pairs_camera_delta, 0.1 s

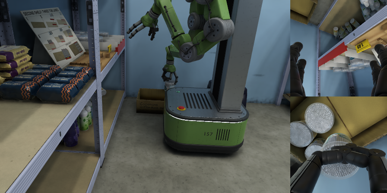R 186 -114 1868, -3 91 40, -80 -26 54, 0, tips 18 27 96, 18 -3 119, -18 49 147, -18 -50 147. L -25 -357 1375, -45 53 72, -82 7 -57, 126, tips 18 74 147, 18 -74 147, -18 -74 147, -18 74 147. Base. Camera 817, 3 -92 -39

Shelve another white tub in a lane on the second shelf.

R: position x=-30 y=-51 z=-20 rotation rx=+0.3 ry=-11.5 rz=-4.9 thumb thumb_x=+0 thumb_y=+2 thumb_z=+5 index index_x=+0 index_y=-9 index_z=-9 middle middle_x=+0 middle_y=-16 middle_z=-1 ring ring_x=+0 ring_y=+16 ring_z=+0 | L: position x=+0 y=+0 z=+0 index index_x=+0 index_y=+0 index_z=+0 middle middle_x=+0 middle_y=+1 middle_z=+0 ring ring_x=+0 ring_y=+1 ring_z=+0 | base forward=+0 left=+0 turn_left=+0.0
